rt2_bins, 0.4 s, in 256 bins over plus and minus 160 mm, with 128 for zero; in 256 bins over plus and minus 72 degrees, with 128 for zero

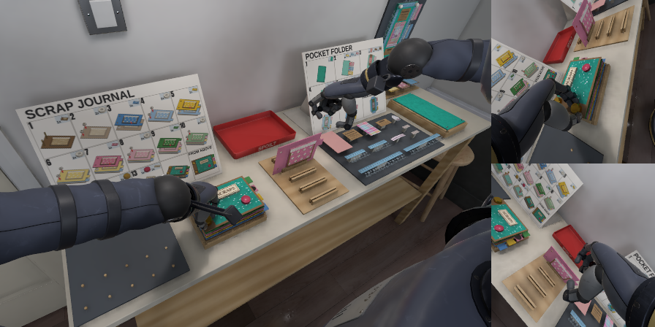R 470 -273 219, 1 0 -100, 94 35 1, 23, tips 16 20 107, 17 74 107, 6 44 74, -10 40 66, -22 39 59. L 440 85 79, 0 0 -100, -71 71 0, 17, tips 16 -31 124, 24 -63 125, 6 -63 125, -10 -42 56, -22 -42 51. Base. Camera 106 206 598, 61 -39 -69, -50 -86 6

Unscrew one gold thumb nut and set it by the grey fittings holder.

0 128 128 128 128 128 128 193 128 128 128 128 128 128 128 128 128 128 128 128 128 128 128 128 129 129 127 128 201 247 127 130 129 128 128 128 127 127 128 128 128 128 128 128 128 128 128 128
